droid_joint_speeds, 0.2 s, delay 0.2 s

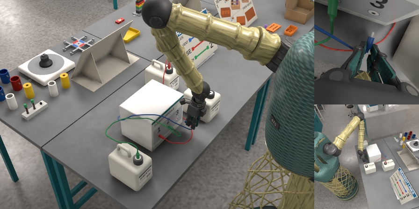R joints 115 14 -21 142 -17 34 47, 349 -410 82, 8 -10 -99, -79 -61 0, 14. Torso joints 814. Base. Camera 849 807 1396, -19 -72 -67, -97 26 0

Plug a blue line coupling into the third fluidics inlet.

[0.13, 0.08, -0.03, -0.09, -0.13, -0.22, -0.01, 1.00, -0.001, 0.000, 0.000, 0.00]
